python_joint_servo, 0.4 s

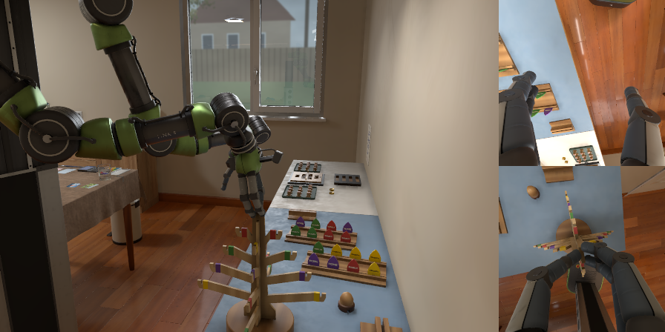R joints -47 34 68 21 -74 115, 524 254 1095, 27 -8 -96, 25 -96 15, 0, tips 0 -8 143, 12 7 146, -12 9 146. L joints 62 11 85 -38 -113 -71, 225 621 995, 0 0 -100, -100 0 0, 126, tips 0 75 145, 12 -74 147, -12 -74 147. Torso joints 840. Base. Camera 954 -449 1404, -53 82 -24, 84 54 0
right.servo_j([-0.813, 0.586, 1.182, 0.367, -1.300, 2.012])
right.gripper.move(0.000)
right.move_thumb(0.000, -0.008, 0.143)
right.move_index(0.012, 0.007, 0.146)
right.move_middle(-0.012, 0.009, 0.146)
left.servo_j([1.075, 0.191, 1.483, -0.659, -1.964, -1.245])
left.gripper.move(0.126)
left.move_thumb(0.000, 0.075, 0.145)
left.move_index(0.012, -0.074, 0.147)
left.move_middle(-0.012, -0.074, 0.147)
torso.move(0.840)
base.move(0.000, 0.000, 0.000)

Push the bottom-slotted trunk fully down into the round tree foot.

right.servo_j([-0.802, 0.605, 1.120, 0.403, -1.299, 1.947])
right.move_thumb(0.000, 0.020, 0.126)
right.move_index(0.012, -0.019, 0.131)
right.move_middle(-0.012, -0.018, 0.132)
left.servo_j([1.075, 0.194, 1.480, -0.660, -1.965, -1.245])
